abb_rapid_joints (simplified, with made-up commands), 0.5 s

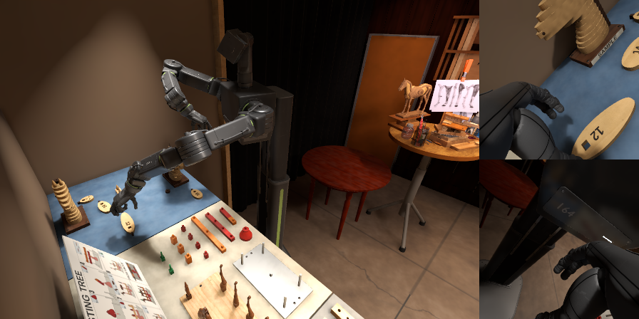R joints 115 35 -107 129 142 -67 -82, 258 -55 303, 0 0 -100, -93 36 0, 52, tips 13 7 105, 20 71 105, 6 71 106, -8 34 55, -18 33 50. L joints 91 27 -122 80 54 -43 87, 636 137 103, -1 -7 -100, -99 -11 1, 57, tips 13 -4 104, 20 -74 105, 5 -74 105, -8 -34 55, -18 -33 50. Torso joints 829. Base. Camera 456 1027 789, -29 -81 -51, -94 35 -2
T_ROB_R: MoveAbsJ [114.6,34.7,-106.5,128.8,142.5,-66.9,-82.1], v10, fine, tool0;
T_ROB_R: g_MoveTo 51.8;
T_ROB_R: Set_thumb [12.8,7.0,104.6];
T_ROB_R: Set_index [19.7,71.4,105.4];
T_ROB_R: Set_middle [5.6,71.5,105.7];
T_ROB_R: Set_ring [-8.1,33.9,55.1];
T_ROB_R: Set_little [-18.1,33.0,50.0];
T_ROB_L: MoveAbsJ [90.9,27.0,-122.2,80.1,53.7,-43.2,87.0], v10, fine, tool0;
T_ROB_L: g_MoveTo 57.2;
T_ROB_L: Set_thumb [12.6,-4.3,104.5];
T_ROB_L: Set_index [20.0,-74.1,105.5];
T_ROB_L: Set_middle [5.1,-74.1,105.1];
T_ROB_L: Set_ring [-8.2,-33.9,55.1];
T_ROB_L: Set_little [-18.0,-33.0,49.9];
Set_torso [829.4];
Set_base [0.0,0.0,0.0];

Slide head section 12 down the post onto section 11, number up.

T_ROB_R: MoveAbsJ [114.6,34.8,-106.5,128.8,142.5,-66.8,-82.0], v10, fine, tool0;
T_ROB_R: Set_thumb [13.0,7.3,104.6];
T_ROB_R: Set_index [19.7,71.5,105.4];
T_ROB_R: Set_ring [-8.1,33.9,55.2];
T_ROB_R: Set_little [-18.0,33.1,50.1];
T_ROB_L: MoveAbsJ [80.5,19.9,-122.0,66.6,47.8,-42.7,97.1], v150, fine, tool0;
T_ROB_L: g_MoveTo 57.3;
T_ROB_L: Set_thumb [12.7,-4.8,104.5];
T_ROB_L: Set_index [20.0,-73.8,105.5];
T_ROB_L: Set_middle [5.1,-73.8,105.2];
T_ROB_L: Set_ring [-8.2,-33.9,55.2];
T_ROB_L: Set_little [-17.9,-33.0,50.0];
